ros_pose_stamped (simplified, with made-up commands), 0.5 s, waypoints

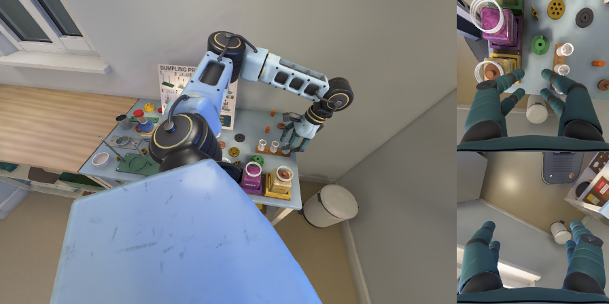R 342 -335 413, 0 0 -100, 0 100 0, 112, tips 19 -66 131, 19 66 131, -19 66 131, -19 -66 131. L 418 327 183, -24 11 -96, 44 90 0, 25, tips 19 20 131, 19 -21 131, -19 -21 131, -19 21 131. Base. Head 69 54. Camera 79 68 632, 21 55 -81, 93 -36 0
right_pose: {position: {x: 0.3425, y: -0.3351, z: 0.4131}, orientation: {x: 0.000, y: 1.000, z: 0.000, w: 0.001}}
right_gripper: {position: 0.1117}
right_thumb: {thumb_x: 0.0186, thumb_y: -0.0659, thumb_z: 0.1311}
right_index: {index_x: 0.0186, index_y: 0.0657, index_z: 0.1312}
right_middle: {middle_x: -0.0186, middle_y: 0.0657, middle_z: 0.1312}
right_ring: {ring_x: -0.0186, ring_y: -0.0658, ring_z: 0.1312}
left_pose: {position: {x: 0.4180, y: 0.3269, z: 0.1830}, orientation: {x: -0.226, y: -0.965, z: -0.029, w: 0.129}}
left_gripper: {position: 0.0249}
left_thumb: {thumb_x: 0.0186, thumb_y: 0.0205, thumb_z: 0.1313}
left_index: {index_x: 0.0186, index_y: -0.0206, index_z: 0.1311}
left_middle: {middle_x: -0.0186, middle_y: -0.0211, middle_z: 0.1311}
left_ring: {ring_x: -0.0186, ring_y: 0.0210, ring_z: 0.1313}
base: {forward: 0.0000, left: 0.0000, turn_left: 0.000}
head: {pan: 1.206, tilt: 0.942}

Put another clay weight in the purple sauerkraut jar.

right_pose: {position: {x: 0.3427, y: -0.3353, z: 0.4129}, orientation: {x: 0.000, y: 1.000, z: 0.000, w: 0.001}}
right_thumb: {thumb_x: 0.0186, thumb_y: -0.0658, thumb_z: 0.1312}
right_ring: {ring_x: -0.0186, ring_y: -0.0657, ring_z: 0.1312}
left_pose: {position: {x: 0.4841, y: 0.4098, z: 0.1489}, orientation: {x: -0.507, y: -0.843, z: -0.093, w: 0.151}}
left_gripper: {position: 0.0245}
left_thumb: {thumb_x: 0.0186, thumb_y: 0.0215, thumb_z: 0.1313}
left_index: {index_x: 0.0186, index_y: -0.0207, index_z: 0.1311}
left_middle: {middle_x: -0.0186, middle_y: -0.0212, middle_z: 0.1314}
left_ring: {ring_x: -0.0186, ring_y: 0.0213, ring_z: 0.1310}
base: {forward: -0.0001, left: 0.0001, turn_left: -0.001}
